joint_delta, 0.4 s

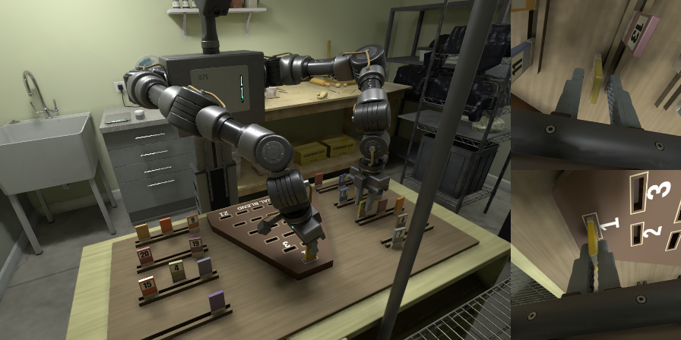R joints 91 -8 -125 37 -46 39 65, 679 14 77, 2 36 -93, -100 5 0, 7. L joints 100 26 -126 81 -60 14 59, 593 280 66, -1 0 -100, 100 5 -1, 28. Torso joints 851. Base. Camera 1085 -324 571, -80 38 -46, 44 90 -4

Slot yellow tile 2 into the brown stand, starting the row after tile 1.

R497498498496501502499516 L499500500499500500500472 B500500500
